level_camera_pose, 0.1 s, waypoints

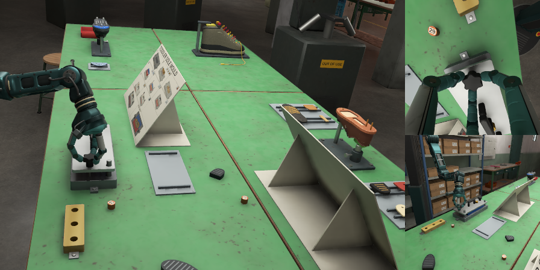R -271 644 1084, 0 100 0, -80 0 60, 34, tips 0 -26 153, 23 13 152, -21 12 152. Base. Camera 746, 5 44 90, 99 -11 0
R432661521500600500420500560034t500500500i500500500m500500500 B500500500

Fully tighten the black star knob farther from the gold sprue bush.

R432661521500600500452500588017t500522490i479487489m521487488
